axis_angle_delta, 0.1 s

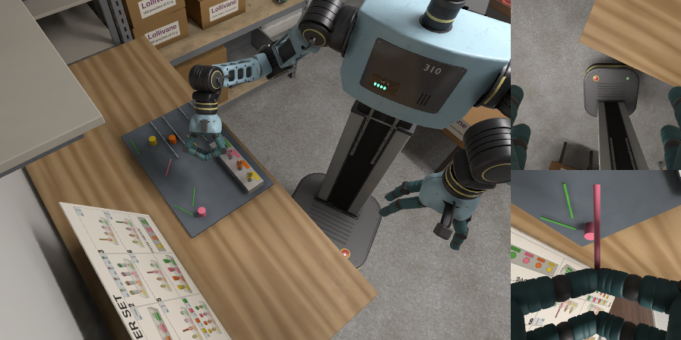R 412 -382 149, 57 28 -77, -47 88 -3, 0, tips 19 -4 108, 19 5 109, -19 5 108, -19 -5 108. L 434 126 370, 0 0 -100, 0 -100 0, 112, tips 19 66 131, 19 -66 131, -19 -66 131, -19 66 131. Base. Camera 830 -38 965, -48 -22 -85, -48 88 4

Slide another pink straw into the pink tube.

right position: -4.8 1.0 2.0; rotation: 0.52 -0.85 -0.10 23.2; gripper: 0.1; thumb: 0.0 0.8 -0.6; index: 0.0 -1.2 -1.0; middle: 0.0 -1.2 -1.0; ring: 0.0 1.2 -1.0
left position: -0.1 0.0 0.0; rotation: -0.25 -0.95 -0.16 0.1
